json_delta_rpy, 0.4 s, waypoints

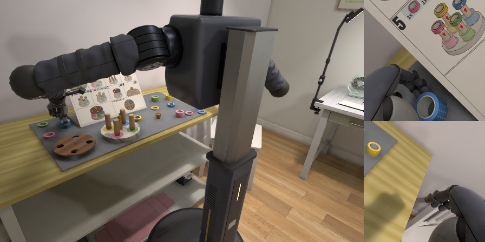R 354 -480 211, 0 0 -100, 100 0 0, 96, tips 15 -12 123, 21 106 124, 4 106 125, -13 107 122, -28 104 102. L 595 376 39, 0 0 -100, -100 8 0, 43, tips 15 -18 125, 23 -76 126, 6 -76 125, -10 -40 66, -22 -39 60. Base. Camera -491 569 550, 67 -59 -45, -64 -77 4

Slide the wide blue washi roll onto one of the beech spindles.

{"right": {"position": {"x": -0.1, "y": 0.0, "z": 0.0}}, "left": {"position": {"x": -0.1, "y": 0.2, "z": 0.3}, "grip": 0.28, "thumb": {"thumb_x": -0.1, "thumb_y": -7.4, "thumb_z": -0.9}, "index": {"index_x": 0.0, "index_y": 3.8, "index_z": 0.0}, "middle": {"middle_x": 0.0, "middle_y": 2.9, "middle_z": -0.7}, "ring": {"ring_x": 0.0, "ring_y": 0.0, "ring_z": -2.0}, "little": {"little_x": 1.0, "little_y": 0.0, "little_z": -2.0}}, "base": {"forward": -0.1, "left": 0.0, "turn_left": 0.0}}
